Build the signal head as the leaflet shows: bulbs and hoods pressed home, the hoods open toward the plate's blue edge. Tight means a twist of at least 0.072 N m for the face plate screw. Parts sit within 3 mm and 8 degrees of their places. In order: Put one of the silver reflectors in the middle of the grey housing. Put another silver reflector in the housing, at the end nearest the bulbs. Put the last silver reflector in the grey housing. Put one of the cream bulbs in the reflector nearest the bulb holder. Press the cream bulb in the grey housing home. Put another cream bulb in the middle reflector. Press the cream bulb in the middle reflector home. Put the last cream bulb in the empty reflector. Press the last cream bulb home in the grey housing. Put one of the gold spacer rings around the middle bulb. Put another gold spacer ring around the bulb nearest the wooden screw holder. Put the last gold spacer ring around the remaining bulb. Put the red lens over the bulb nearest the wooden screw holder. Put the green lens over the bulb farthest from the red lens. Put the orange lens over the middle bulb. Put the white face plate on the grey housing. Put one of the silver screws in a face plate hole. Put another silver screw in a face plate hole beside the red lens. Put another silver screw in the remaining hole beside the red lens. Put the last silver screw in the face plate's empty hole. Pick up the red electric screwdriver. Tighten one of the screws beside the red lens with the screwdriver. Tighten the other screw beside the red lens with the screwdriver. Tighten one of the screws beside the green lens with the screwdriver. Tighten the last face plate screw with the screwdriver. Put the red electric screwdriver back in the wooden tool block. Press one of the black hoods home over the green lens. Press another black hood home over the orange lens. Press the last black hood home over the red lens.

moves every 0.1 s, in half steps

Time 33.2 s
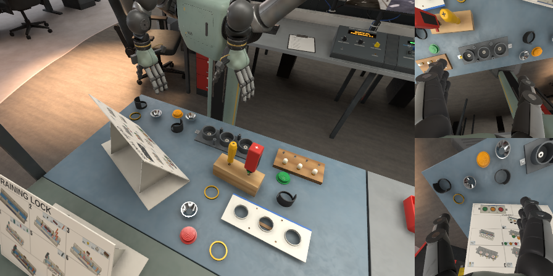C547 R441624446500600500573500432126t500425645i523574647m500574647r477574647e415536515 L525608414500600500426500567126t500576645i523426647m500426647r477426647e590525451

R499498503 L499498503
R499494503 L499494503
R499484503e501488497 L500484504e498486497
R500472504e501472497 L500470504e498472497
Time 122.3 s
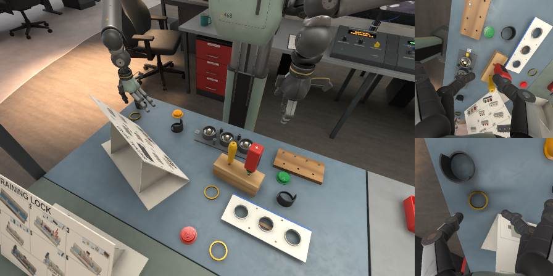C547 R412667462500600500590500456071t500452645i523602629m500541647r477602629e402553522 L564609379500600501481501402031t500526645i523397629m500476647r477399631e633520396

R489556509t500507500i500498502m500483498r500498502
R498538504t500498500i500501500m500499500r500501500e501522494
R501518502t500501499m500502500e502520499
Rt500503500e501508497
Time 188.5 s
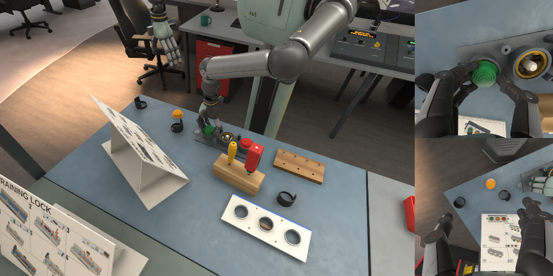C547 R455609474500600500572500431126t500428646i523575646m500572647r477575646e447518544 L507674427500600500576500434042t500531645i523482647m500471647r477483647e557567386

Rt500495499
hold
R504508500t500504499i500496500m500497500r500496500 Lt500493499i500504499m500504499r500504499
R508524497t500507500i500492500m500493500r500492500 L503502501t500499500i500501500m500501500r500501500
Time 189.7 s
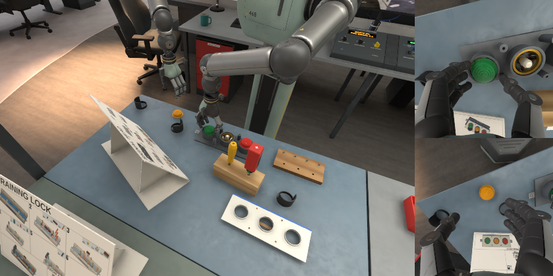C547 R461653469500600500574500433083t500445645i523545647m500545647r477545647e441540529 L507669427500600500576500435061t500540645i523466647m500461647r477467647e558565385

R520598490t500509500i500489500m500489500r500489500e499566461 L517440487t500501500i500495500m500501500r500494500
R518586491t500509500i500495500m500495500r500495500e502554466 L531432471t500498500m500502500
R513568494t500510500i500496500m500496500r500496500e502548477 L547428454m500502500e551446461
R507548496t500510500m500498500e501546494 L558424442t500497500e560422460
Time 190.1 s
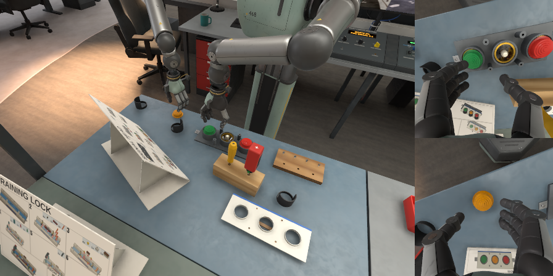C547 R463671468499600500575501434066t500455645i523537647m500538647r477537647e441553522 L514654419500600501576501435058t500539645i523464647m500463647r477464647e565555379

R502528499t500499500i500499500m500499500r500499500e502534506 L564424436t500498500e572418464
R501510502t500509499i500493499m500493499r500493499 L565424435499500498500m500501500e582430465
Rt500501500i500499500m500499500r500499500 L568428435e584426475
Rt500505500 L569428433e591430480
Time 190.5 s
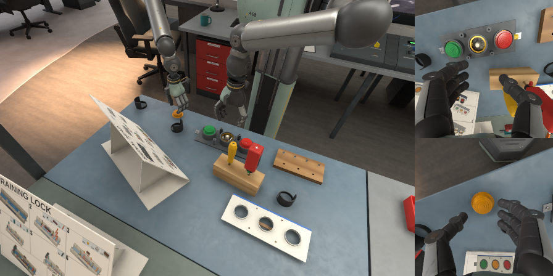C547 R463673468499600500575500434057t500460645i523534646m500534647r477534646e441558523 L529638404500600500576500435057t500538645i523464647m500464647r477464647e583538371

Rt500503500m500502500 L567428434e596450484
L568428431e599450492
L568430431e596444503
L565430435e592456508
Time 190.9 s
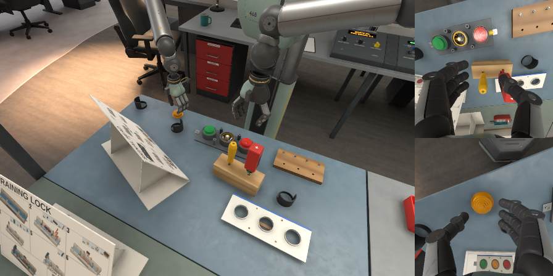C547 R464673468499600500575500434056t500462645i523535647m500536647r477535647e441558523 L543622389500600501576501435056t500538645i523464647m500464647r477464647e606525369

L561432440e583466511
L552442448e566466515
L543454459497500499500e549474514
R501500502 L531468471e530490510
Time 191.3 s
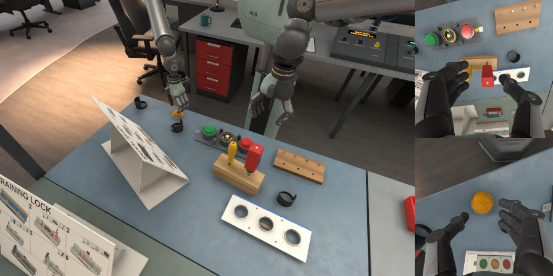C547 R464673468499600500575501434056t500462645i523535647m500536647r477535647e441558523 L553611379499600500576501435056t500538645i523464647m500464647r477464647e623519371

L520480483e515496505
L507490493
hold
hold
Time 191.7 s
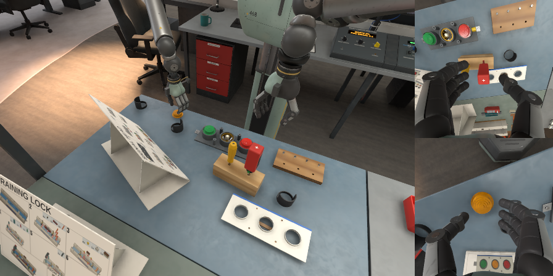C547 R464673468499600500575501434056t500462645i523535647m500536647r477535647e441558523 L555609377500600500576500435056t500538645i523464647m500464647r477464647e626518372

hold
hold
hold
R500498504
R499498506
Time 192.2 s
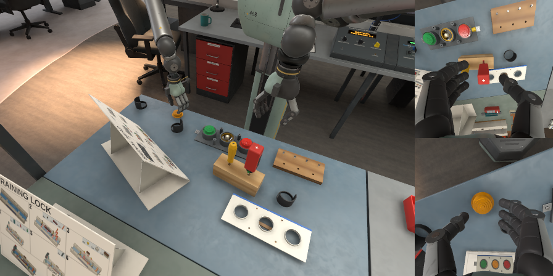C547 R464673468499600500575501434056t500462645i523535647m500536647r477535647e441558523 L555609377500600500576500435056t500538645i523464647m500464647r477464647e626518372

hold
hold
hold
R498518504
R497538507
